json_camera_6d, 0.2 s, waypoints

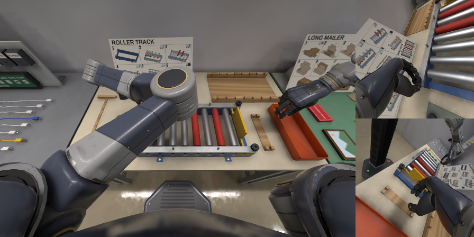R 432 -18 497, 0 56 83, -98 15 -10, 26, tips 15 26 125, 24 67 125, 6 68 125, -10 41 66, -21 40 59. L -163 -80 605, 0 56 83, -76 54 -36, 20, tips 15 -30 124, 24 -64 125, 6 -64 125, -10 -43 56, -22 -42 51. Base. Head 0 56. Camera 555, 0 -56 -83
{"right": {"position": [0.432, -0.018, 0.497], "rotation": [0.177, 0.818, -0.548, -0.984, 0.148, -0.098], "gripper": 0.026, "thumb": [0.015, 0.026, 0.125], "index": [0.024, 0.067, 0.125], "middle": [0.006, 0.068, 0.125], "ring": [-0.010, 0.041, 0.066], "little": [-0.021, 0.040, 0.059]}, "left": {"position": [-0.163, -0.080, 0.605], "rotation": [0.645, 0.635, -0.426, -0.764, 0.536, -0.359], "gripper": 0.020, "thumb": [0.015, -0.030, 0.124], "index": [0.024, -0.064, 0.125], "middle": [0.006, -0.064, 0.125], "ring": [-0.010, -0.043, 0.056], "little": [-0.022, -0.042, 0.051]}, "base": [0.000, 0.000, 0.000], "head": [0.001, 0.978]}

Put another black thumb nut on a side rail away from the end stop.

{"right": {"position": [0.432, -0.019, 0.497], "rotation": [0.177, 0.817, -0.548, -0.984, 0.148, -0.098], "gripper": 0.026, "thumb": [0.015, 0.026, 0.125], "index": [0.024, 0.067, 0.125], "middle": [0.006, 0.068, 0.125], "ring": [-0.010, 0.041, 0.066], "little": [-0.021, 0.040, 0.058]}, "left": {"position": [-0.163, -0.078, 0.609], "rotation": [0.645, 0.633, -0.427, -0.764, 0.537, -0.358], "gripper": 0.005, "thumb": [0.017, -0.046, 0.119], "index": [0.023, -0.056, 0.123], "middle": [0.006, -0.057, 0.122], "ring": [-0.010, -0.042, 0.056], "little": [-0.021, -0.041, 0.051]}, "base": [0.000, -0.001, 0.000], "head": [0.002, 0.978]}
